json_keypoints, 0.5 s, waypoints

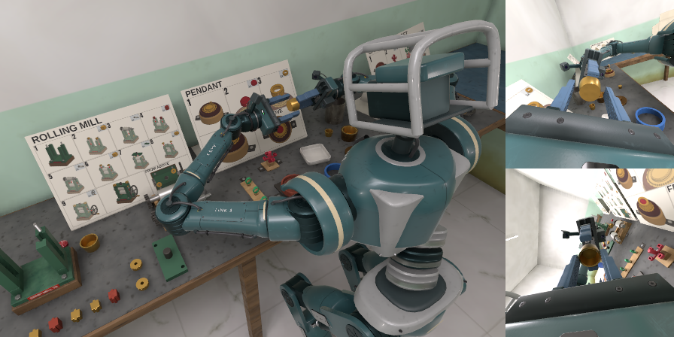R 412 -7 235, 0 100 -1, 50 -1 -86, 39. L 413 21 235, -2 -100 0, -87 1 -50, 54. Base. Camera -286 526 748, 66 -34 -67, -50 -87 -6
{"right": {"points": [411.5, -127.4, 236.4, 397.0, -7.1, 260.9, 426.9, -7.7, 209.7]}, "left": {"points": [414.6, 141.0, 234.8, 380.6, 21.5, 216.7, 444.9, 20.6, 253.7]}, "base": [0.0, 0.0, 0.000]}

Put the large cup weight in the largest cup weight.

{"right": {"points": [411.0, -139.0, 232.3, 399.0, -18.9, 252.8, 423.9, -19.2, 210.2]}, "left": {"points": [412.3, 184.0, 235.5, 376.3, 64.4, 212.2, 449.1, 63.6, 252.6]}, "base": [-0.2, 0.0, 0.000]}
